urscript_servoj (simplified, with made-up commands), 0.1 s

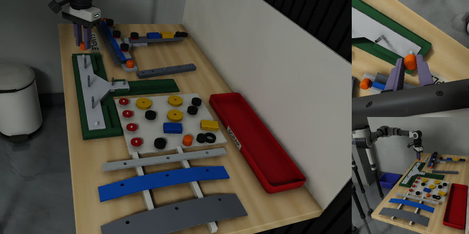R joints -103 89 93 116 92 87 122, 552 313 63, 1 -1 -100, -71 71 -1, 23. Torso joints 637. Base. Camera 512 -601 536, 31 71 -64, 95 -29 15
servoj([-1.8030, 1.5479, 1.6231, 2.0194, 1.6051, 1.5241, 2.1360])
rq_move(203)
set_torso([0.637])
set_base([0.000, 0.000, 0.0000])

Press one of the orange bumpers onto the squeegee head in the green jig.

servoj([-1.8046, 1.5258, 1.6627, 2.0177, 1.6433, 1.4975, 2.1363])
rq_move(225)
set_base([0.000, 0.000, -0.0002])
